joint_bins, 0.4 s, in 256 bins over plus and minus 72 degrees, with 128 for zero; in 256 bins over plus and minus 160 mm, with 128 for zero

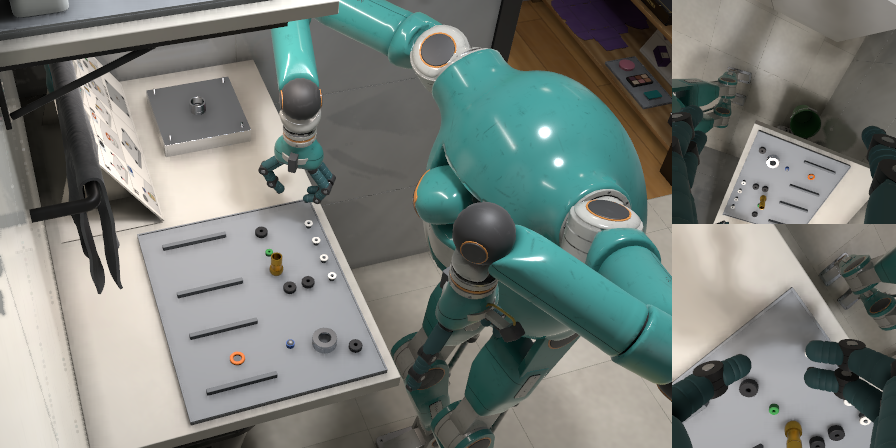R joints 70 83 -58 139 -91 85 113, 313 -247 67, -1 0 -100, -76 64 0, 40, tips 0 -34 134, 12 24 131, -12 23 131. L joints 112 96 -64 115 -58 110 66, 339 320 319, -1 0 -100, 96 26 -1, 126, tips 0 75 145, 12 -74 147, -12 -74 147. Torso joints 468. Base. Camera 849 885 1350, -33 -59 -74, -90 42 6

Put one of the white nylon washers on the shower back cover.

128 114 123 129 119 131 129 49 128 133 127 128 126 128 128 127 128 128 128 128 128 128 128 128 255 128 128 128 128 128 128 128 128 128 128 128 128 128
